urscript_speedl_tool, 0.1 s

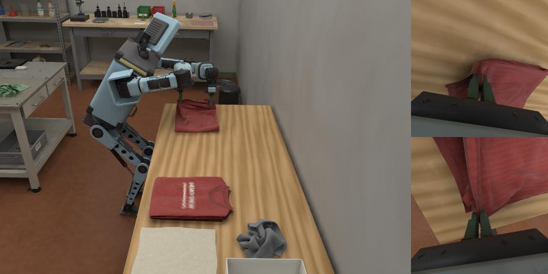R -145 947 2151, 0 98 -18, 3 -18 -98, 6. L 59 960 2135, 1 98 -18, 4 -18 -98, 6. Base. Camera 1041, 1 49 87, 100 -2 0

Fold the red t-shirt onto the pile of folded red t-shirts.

speedl(in_tool([0.000, 0.000, 0.000, 0.00, 0.00, 0.00]), a=5) # right
rq_move(245) # right
speedl(in_tool([0.000, 0.000, 0.000, 0.00, 0.00, 0.00]), a=5) # left
rq_move(244) # left
set_base([0.000, 0.000, 0.00])
